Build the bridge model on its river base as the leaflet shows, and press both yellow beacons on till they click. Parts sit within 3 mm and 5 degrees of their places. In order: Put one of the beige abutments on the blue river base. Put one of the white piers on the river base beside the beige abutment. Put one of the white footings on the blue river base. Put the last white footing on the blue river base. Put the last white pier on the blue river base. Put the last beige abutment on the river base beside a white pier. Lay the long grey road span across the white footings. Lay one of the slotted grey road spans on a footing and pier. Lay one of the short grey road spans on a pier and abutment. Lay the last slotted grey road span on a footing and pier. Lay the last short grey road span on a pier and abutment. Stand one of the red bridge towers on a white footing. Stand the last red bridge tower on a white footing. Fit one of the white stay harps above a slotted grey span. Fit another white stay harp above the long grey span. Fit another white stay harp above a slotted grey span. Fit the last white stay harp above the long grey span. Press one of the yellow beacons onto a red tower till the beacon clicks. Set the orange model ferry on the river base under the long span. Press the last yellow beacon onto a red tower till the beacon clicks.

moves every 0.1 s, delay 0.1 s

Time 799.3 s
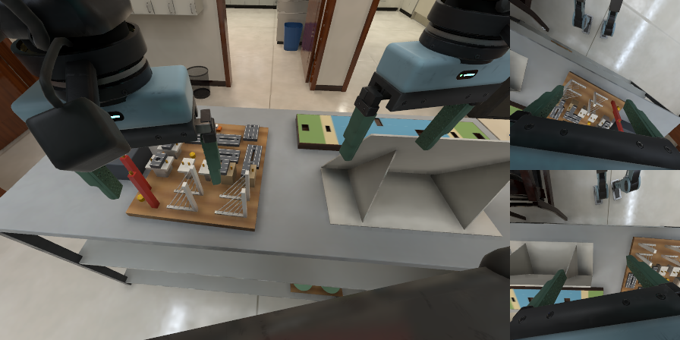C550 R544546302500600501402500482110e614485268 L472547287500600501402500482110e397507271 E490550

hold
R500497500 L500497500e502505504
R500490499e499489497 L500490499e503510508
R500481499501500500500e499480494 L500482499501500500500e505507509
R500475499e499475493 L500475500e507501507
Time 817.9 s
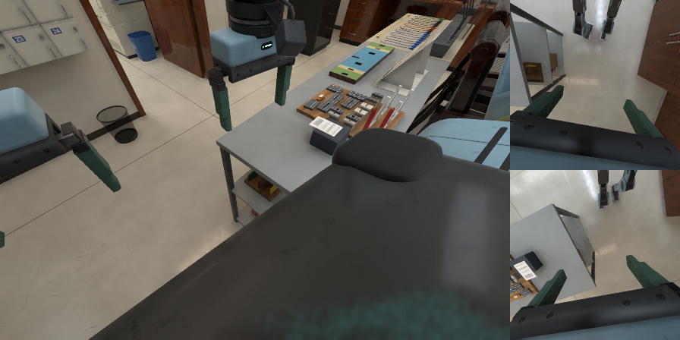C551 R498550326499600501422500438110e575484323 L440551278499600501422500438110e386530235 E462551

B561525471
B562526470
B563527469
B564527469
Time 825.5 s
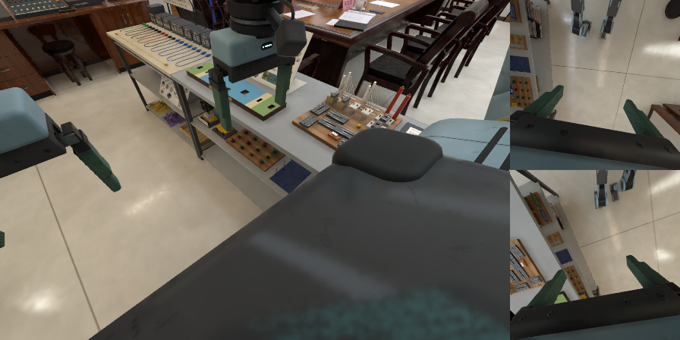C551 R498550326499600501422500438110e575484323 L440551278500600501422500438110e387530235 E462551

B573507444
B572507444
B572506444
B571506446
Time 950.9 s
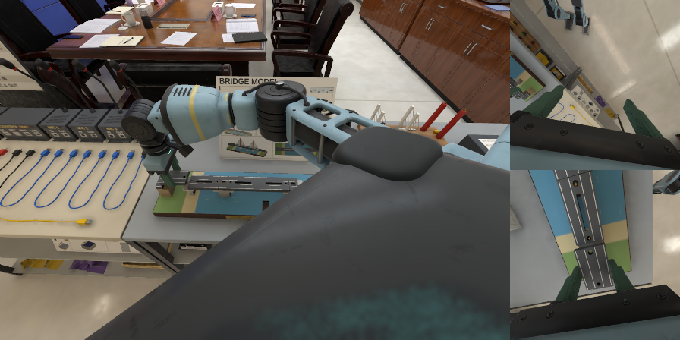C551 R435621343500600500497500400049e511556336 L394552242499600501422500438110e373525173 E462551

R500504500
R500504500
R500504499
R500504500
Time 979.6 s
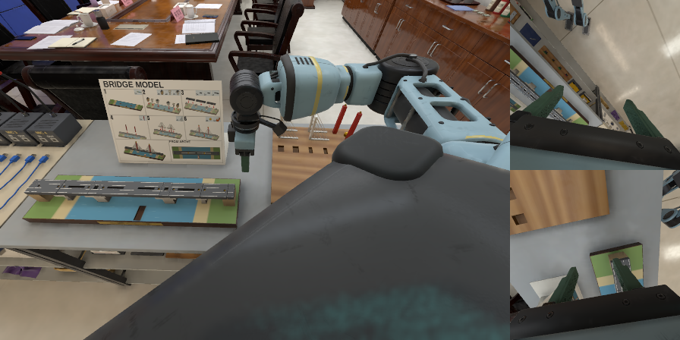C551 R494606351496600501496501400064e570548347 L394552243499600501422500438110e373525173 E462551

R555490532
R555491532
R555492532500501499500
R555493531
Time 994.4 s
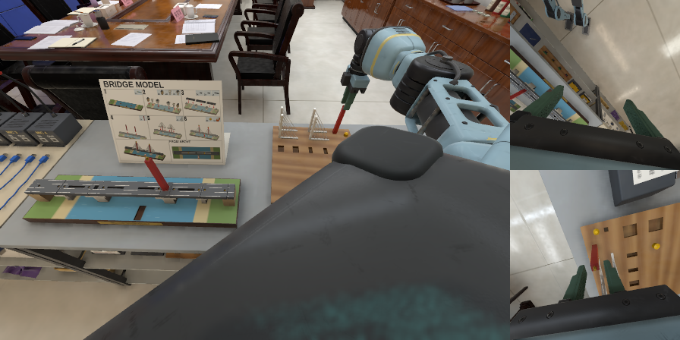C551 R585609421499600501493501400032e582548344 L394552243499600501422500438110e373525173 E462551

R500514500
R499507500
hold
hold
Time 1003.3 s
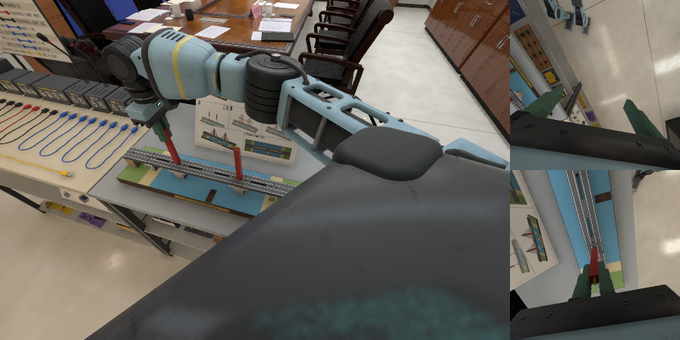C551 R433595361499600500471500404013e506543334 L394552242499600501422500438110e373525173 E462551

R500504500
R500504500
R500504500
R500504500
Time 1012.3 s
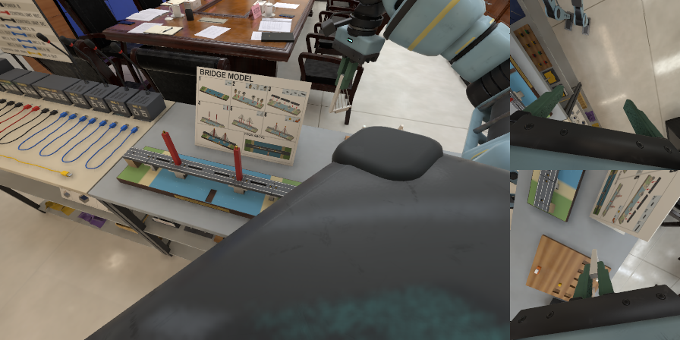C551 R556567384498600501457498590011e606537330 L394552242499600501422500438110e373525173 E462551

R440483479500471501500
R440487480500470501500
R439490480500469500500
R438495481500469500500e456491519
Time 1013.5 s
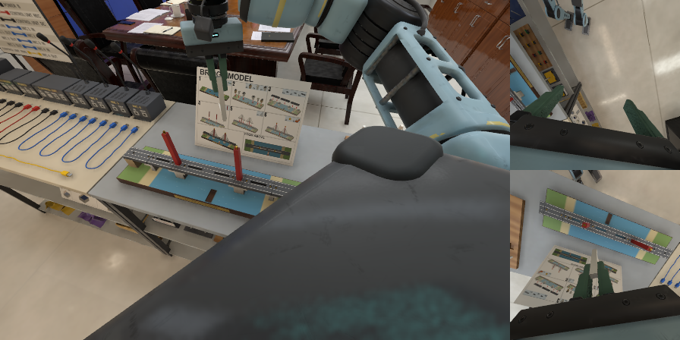C551 R474557362499600499406498467011e547525347 L394552243499600501422500438110e373525173 E462551

R440502496501467500500
R443502498501468500500
R446502499501470501500
R457505500501476501500
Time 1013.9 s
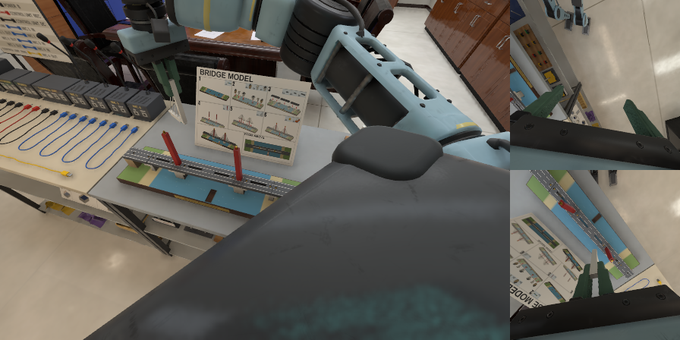C551 R447559359499600499434499425011e519524340 L394552243499600501422500438110e373525173 E462551

R470508501501483500500
R478511503501487500500
R479511503501488500500
R479513502501489500500
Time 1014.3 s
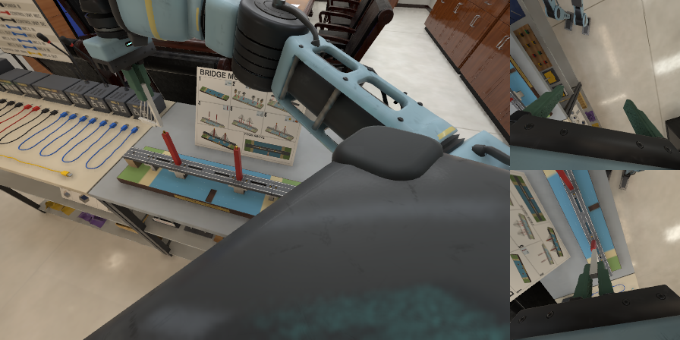C551 R432562359499600500459499409011e501525329 L394552243499600501422500438110e373525173 E462551

R484531500501491500500
R491552500501495500500
R497559502500498501500
R499552502
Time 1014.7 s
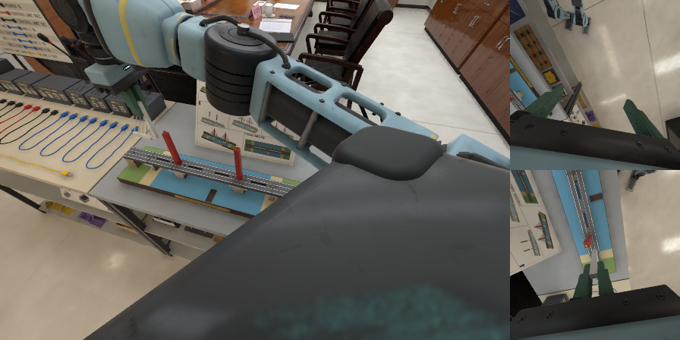C551 R425576359500600501471501404011e493532323 L394553243499600501422500438110e373525174 E462551

R500540500
R500529499
R500520499
R500514500
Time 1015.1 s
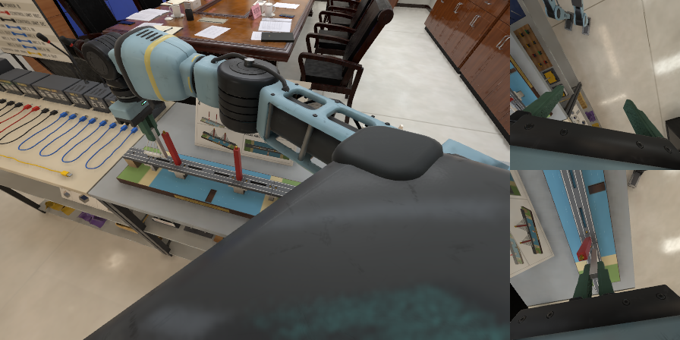C551 R425595359499600501471500404011e495542326 L394552243499600501422500438110e373525173 E462551

R500507500
hold
hold
hold
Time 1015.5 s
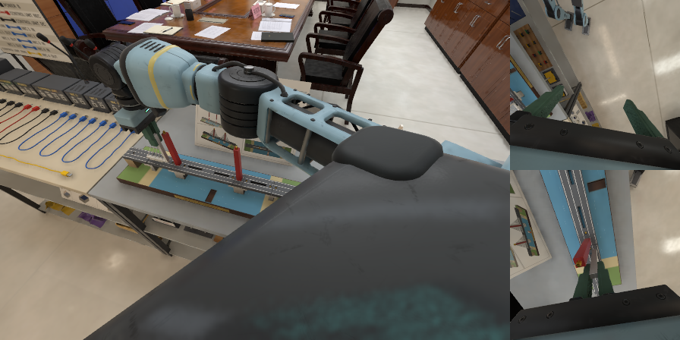C551 R425598359499600501471500404011e495544326 L394552243499600501422500438110e373525173 E462551

hold
R501500501
R503501502
R504501503
R503501503499500500500
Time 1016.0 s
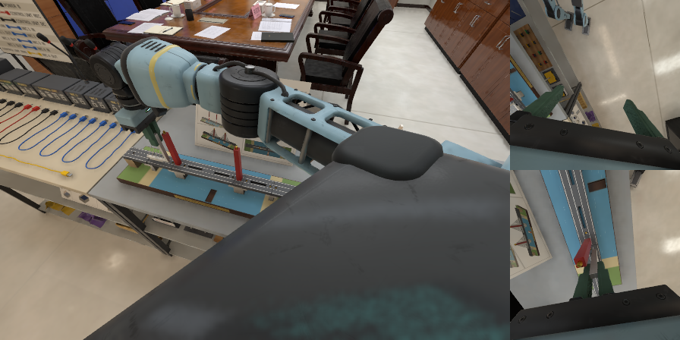C551 R426598360499600501471500404011e496544326 L394552243499600501422500438110e373525173 E462551

R503501502
R503501502e504497505
R504501503e505497505
R504500502
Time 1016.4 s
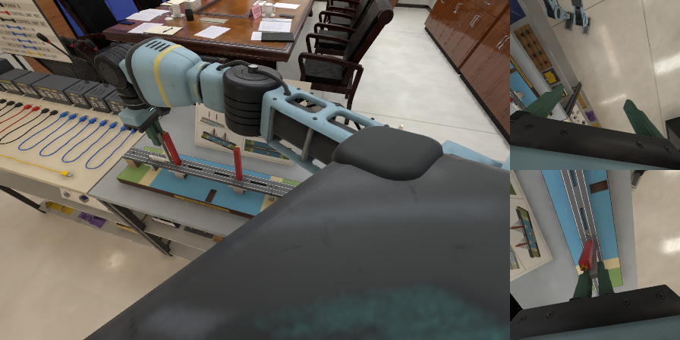C551 R427599361499600500471500404011e497544328 L394552243499600501422500438110e373525173 E462551

R503500502
R503502502
R502503501
R501504500
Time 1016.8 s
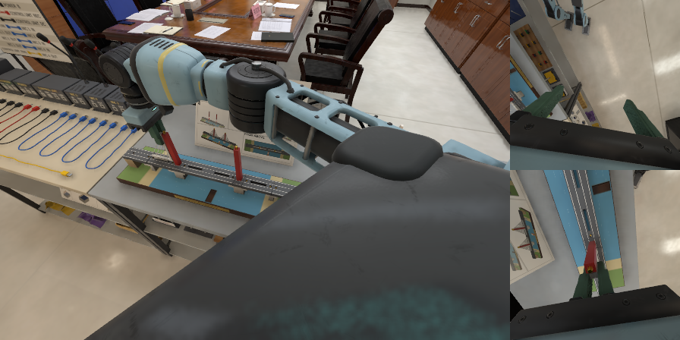C551 R428599362499600500471500404011e499544329 L394552243499600501422500438110e373525173 E462551

R500504500
R500504500
R500504500
R500504500
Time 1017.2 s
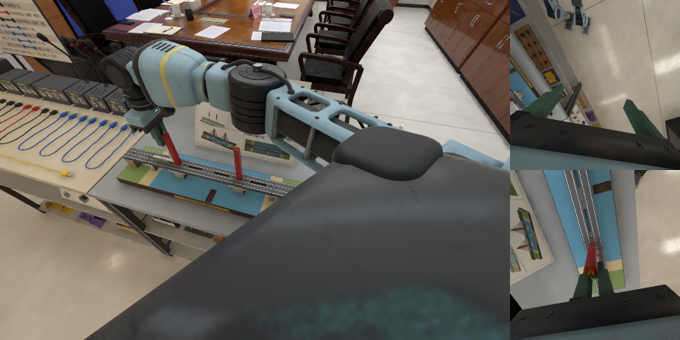C551 R429601362499600500471500404011e499545329 L394552243499600501422500438110e373525173 E462551

R500504500
R500504500
R500503500
hold
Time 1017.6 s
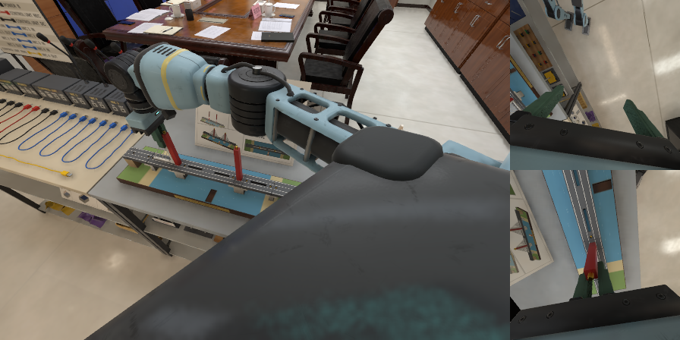C551 R429603362499600500471500404011e499546329 L394552243499600501422500438110e373525173 E462551

hold
R500501500500500500519
hold
hold
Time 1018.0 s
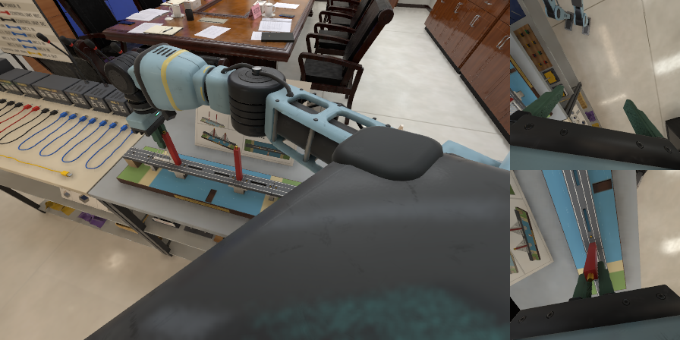C551 R429603362499600500471500404019e499546329 L394552243499600501422500438110e373525173 E462551

hold
R500497500
R500493500
R500487500
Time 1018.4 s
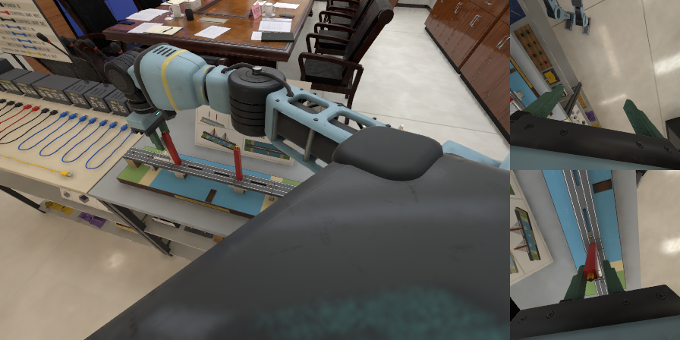C551 R429602362499600500471500404030e499546329 L394552243499600501422500438110e373525173 E462551

R500482500
R500474500
R501465500
R510462501
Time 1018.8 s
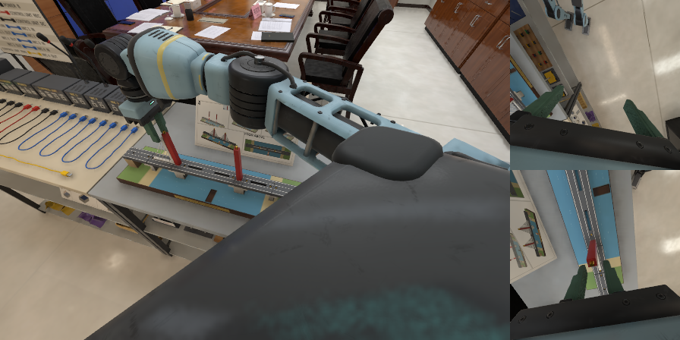C551 R429593362499600500471500404030e499542329 L394552242499600501422500438110e373525173 E462551

R526466502
R540475504e546488530
R551489506e556495530
R558499506499501499500e562502527
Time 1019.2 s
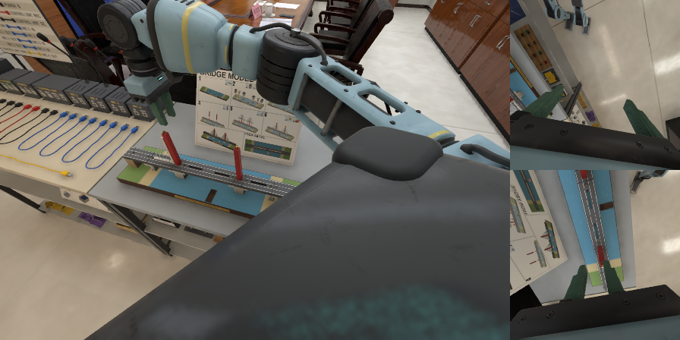C551 R441579363498600501471500404030e512535338 L394552243499600501422500438110e373525173 E462551

R561504506e564506521
R562506507e563507515
R563505508e562505509
R563507508e561506504
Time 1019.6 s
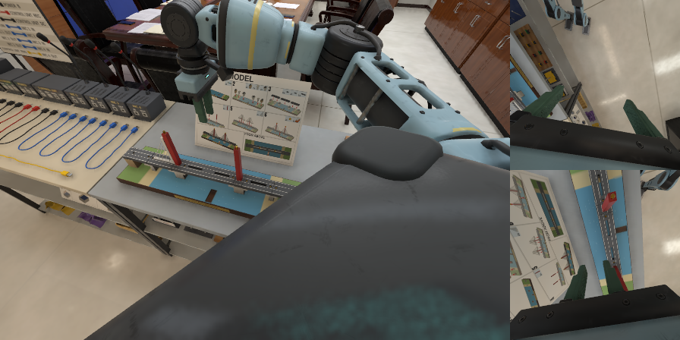C551 R468581366499600501471500404030e539537348 L394552243499600501422500438110e373525173 E462551

R562506508499501500500e560505499
R562508509e557505495
R561507510
R561508510500500499500
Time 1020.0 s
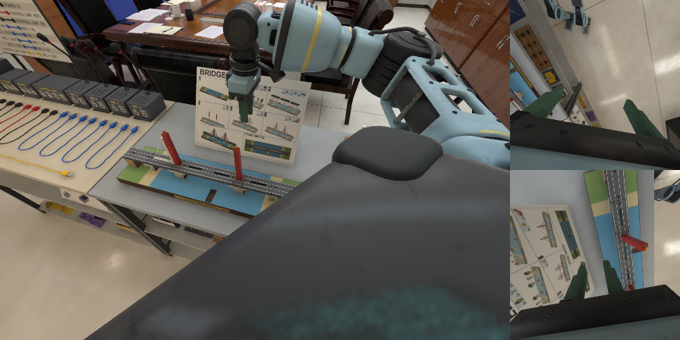C551 R495583371498600500470500405030e566539348 L394552243499600501422500438110e373525173 E462551

R561507511
R561508512
R560508512500501500500
R560509512
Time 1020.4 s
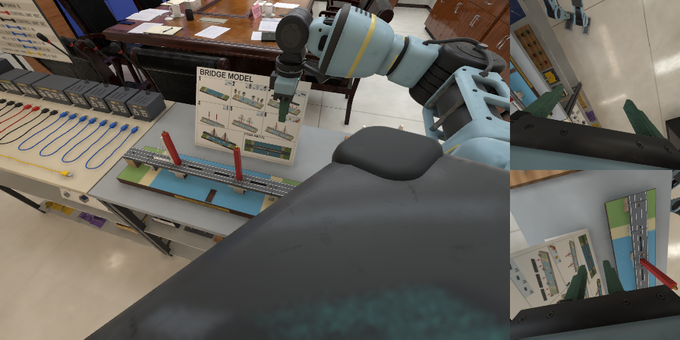C551 R523587376499600501470501405030e588541341 L394552243499600501422500438110e373525173 E462551

R560509513
R560510513
R559511514
R559513514500501500500
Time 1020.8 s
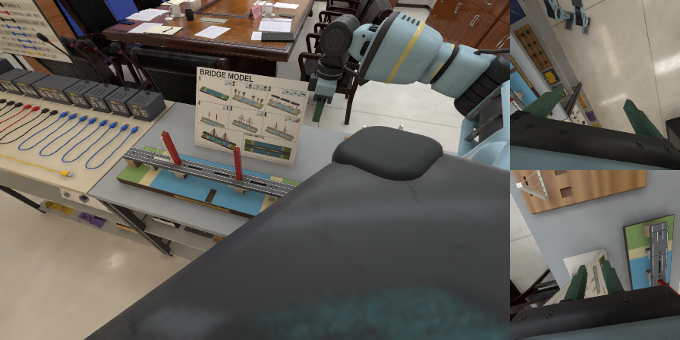C551 R549591382499600501469501405030e605541331 L394552243499600501422500438110e373525173 E462551

R559513515
R559513515
R558514515
R556514515500501499500
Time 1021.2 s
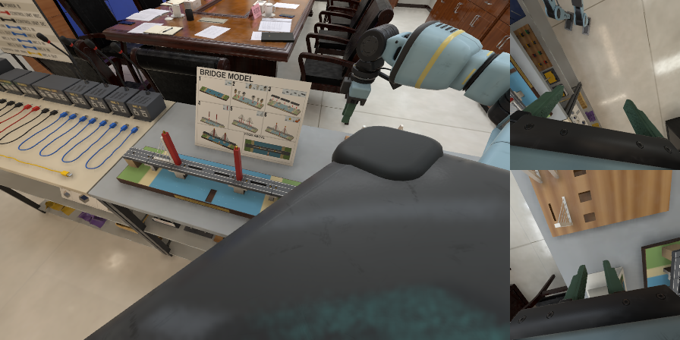C551 R575597388499600501468501405030e614541322 L394552243499600501422500438110e373525173 E462551

R548514513
R537515511
R525514507
R515512504
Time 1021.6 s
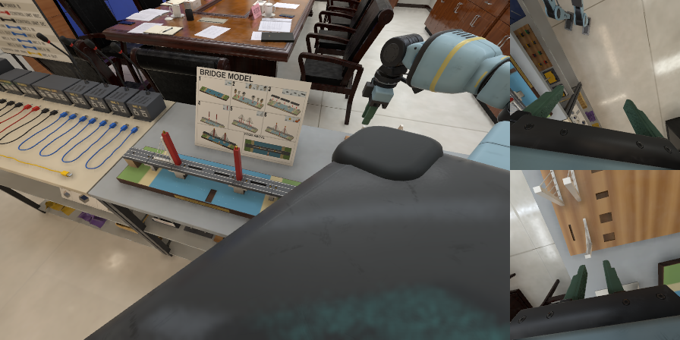C551 R595603394499600501467501405030e616540320 L394552243499600501422500438110e373525173 E462551

R509509503501500500500
R505507502
R503504501
hold
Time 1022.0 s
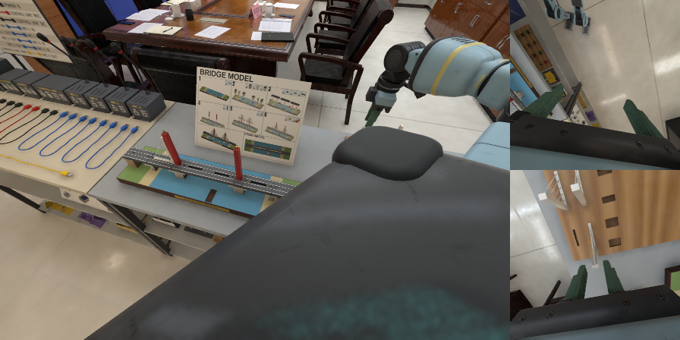C551 R599607395499600502468501405030e616541320 L394552243499600501422500438110e373525173 E462551

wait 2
R499503500500501500500
R499508501
R499515501499501500500
R500520500
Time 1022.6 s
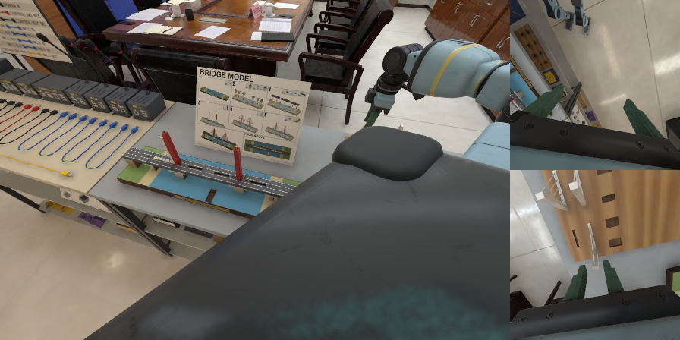C551 R598609395499600502467501406030e616541320 L394552243499600501422500438110e373525173 E462551

R500521500
R500517500
R500511499
R500505500
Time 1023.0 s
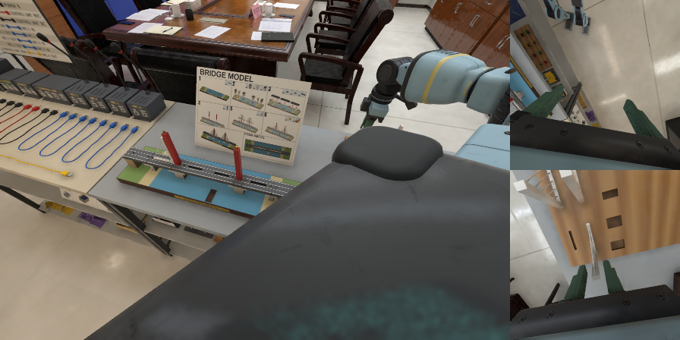C551 R598617395500600501466500406030e614543322 L394552243499600501422500438110e373525173 E462551

R500502500
hold
hold
hold
R500500500500500500470
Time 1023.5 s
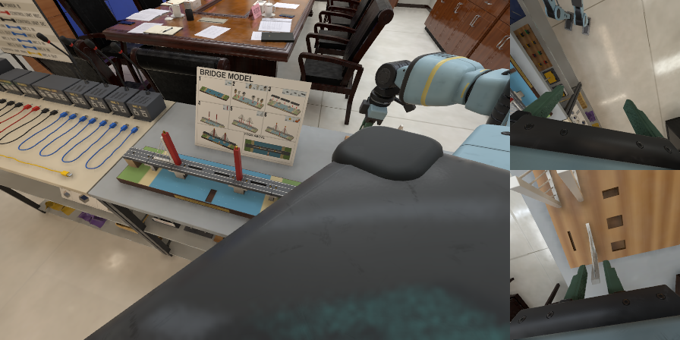C551 R598619395499600501466501406030e614543322 L394552243499600501422500438110e373525173 E462551

hold
hold
hold
hold
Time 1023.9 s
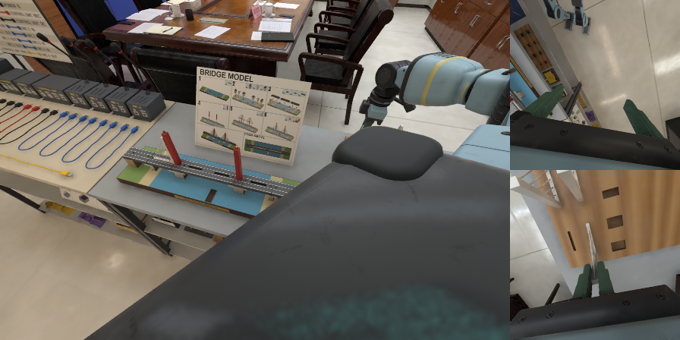C551 R598619395499600501466501406011e614543322 L394552243499600501422500438110e373525173 E462551

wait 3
R500495500
R499490500
R498485499
R497480499
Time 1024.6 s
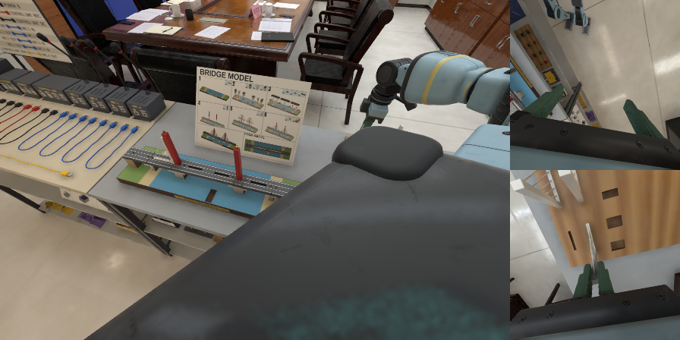C551 R598617395500600501466501406011e614542322 L394552243499600501422500438110e373525173 E462551

R491473497
R482469495
R467469490500499500500
R454470486
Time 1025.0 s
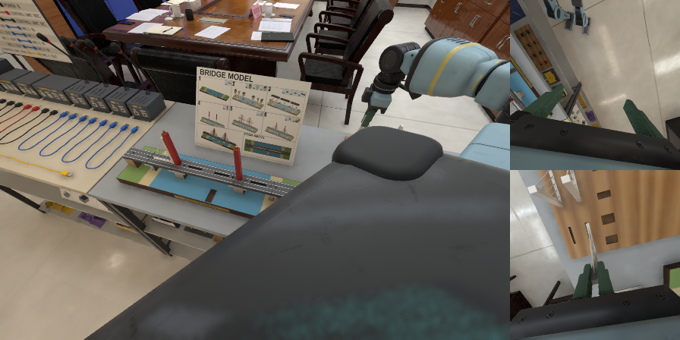C551 R594606394499600501466501406011e616541320 L394552243499600501422500438110e373525173 E462551

R447473483
R444476483
R444477484499499500500
R443477484
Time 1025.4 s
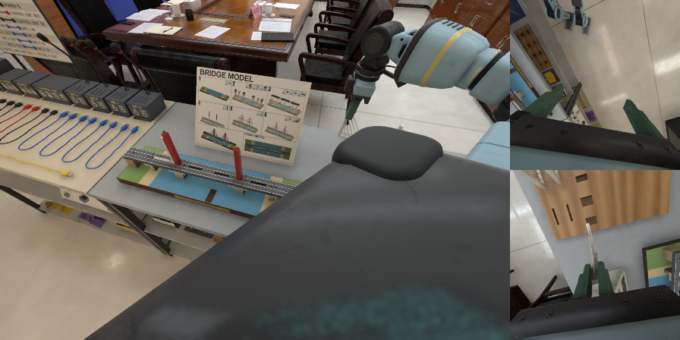C551 R572593387500600501467501406011e614540322 L394552243499600501422500438110e373525173 E462551

R443477484
R443478485500499500500e474500523
R443480486
R442482486
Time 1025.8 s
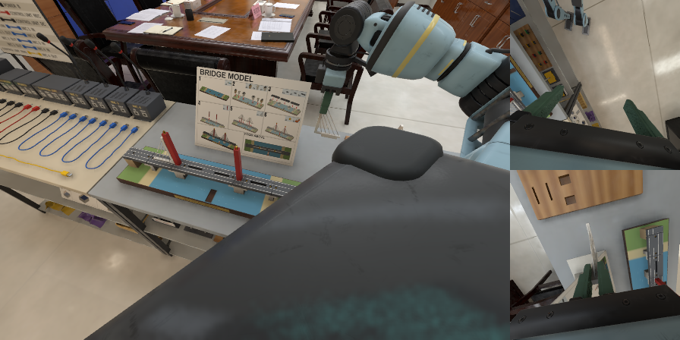C551 R547583379500600501468501405011e605541331 L394552243499600501422500438110e373525173 E462551

R441485485
R441484486500499500500
R441485487e455496521
R441487487e451494519
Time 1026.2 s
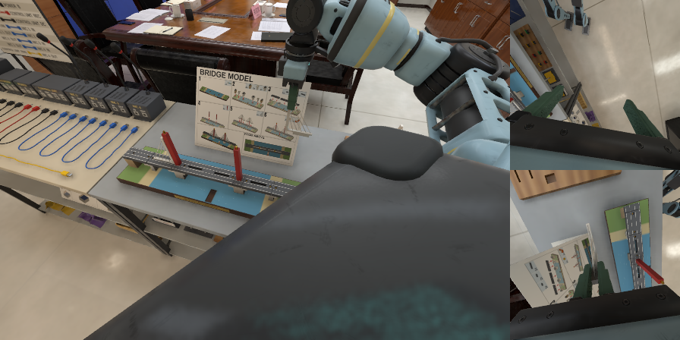C551 R521576373500600501469501405011e588542341 L394552243499600501422500438110e373525173 E462551

R440487488e449491515
R440487488500499500500e448485511
R440487489e448481507
R440489489e447480503
